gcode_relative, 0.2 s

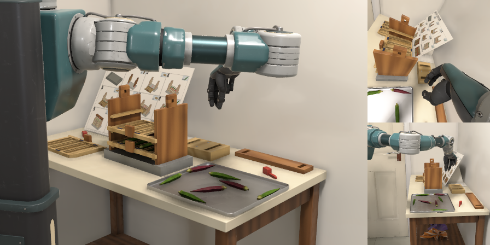R 526 -314 986, -5 8 -100, 86 50 -1, 19, tips 15 30 124, 23 64 126, 6 64 125, -10 40 66, -22 39 60. Base. Camera -1066 -552 1342, 95 20 -25, 21 -98 0

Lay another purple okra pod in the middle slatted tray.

G91 G1 X-1.1 Y-42.2 Z-40.8 A-1.6 B-1.2 C-10.3 S20.3
